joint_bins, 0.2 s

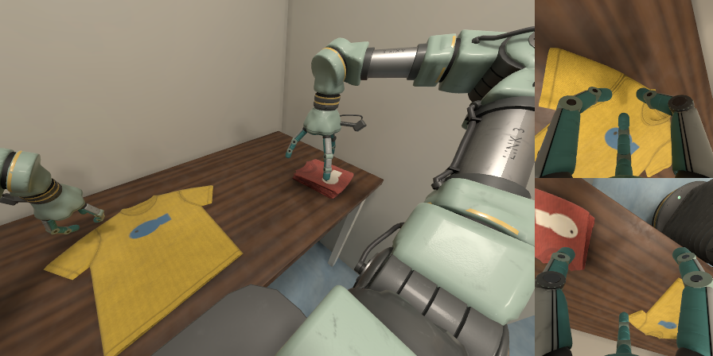R joints -3 121 10 108 -91 103 79, 355 -453 1023, 0 0 -100, 0 100 0, 142, tips 0 -82 147, 71 41 147, -71 41 147. L joints 93 21 -90 65 -130 92 15, 700 146 884, 35 -1 -94, 94 -4 35, 41, tips 0 29 147, 24 -14 146, -25 -14 146. Torso joints 254. Base. Head -39 37. Camera 93 -56 1302, 61 -50 -61, -63 -78 0

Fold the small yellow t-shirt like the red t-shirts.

128 128 128 128 128 128 128 255 128 128 128 128 128 128 128 128 128 127 127 128 125 128 127 128 74 128 128 128 128 128 128 128 128 128 128 128 128 128 128 128
